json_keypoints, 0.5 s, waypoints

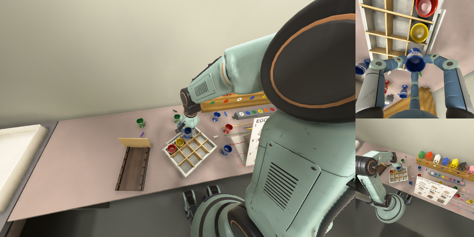R 362 80 129, 0 0 -100, 98 20 0, 39, tips 0 -27 146, 25 14 146, -23 14 146. Base. Camera 46 196 685, 59 -11 -80, -18 -98 0
{"arm": {"points": [362.1, 80.7, 249.5, 333.0, 74.2, 129.5, 390.8, 86.1, 129.4], "thumb": [0.0, -26.8, 145.9], "index": [25.0, 14.3, 146.1], "middle": [-23.4, 13.6, 146.1]}, "base": [0.0, 0.0, 0.000]}

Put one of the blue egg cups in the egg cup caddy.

{"arm": {"points": [362.2, 80.8, 197.5, 340.3, 75.4, 77.5, 383.5, 84.8, 77.4], "thumb": [0.0, -11.8, 139.8], "index": [7.1, 3.9, 137.8], "middle": [-3.7, 1.6, 136.6]}, "base": [-0.5, -0.1, 0.000]}
